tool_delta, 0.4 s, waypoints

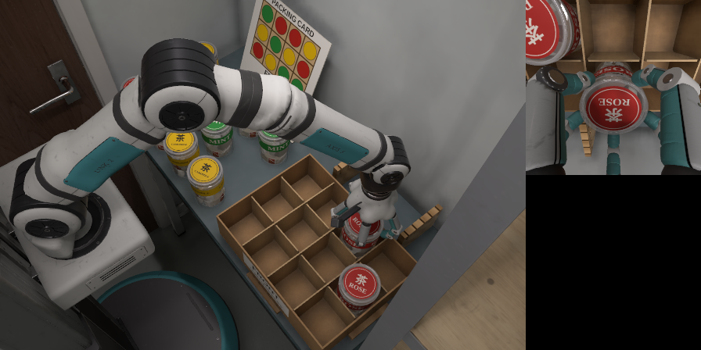R 203 983 476, 0 100 1, 29 0 96, 83, tips 0 -49 146, 47 -15 146, 29 40 147, -29 40 146, -47 -15 146. Base. Camera 1155, -2 85 52, 100 2 0

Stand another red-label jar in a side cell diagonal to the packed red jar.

R500500526500500500485t500511497i485505496m490487497r510487497l515506496 B500500500
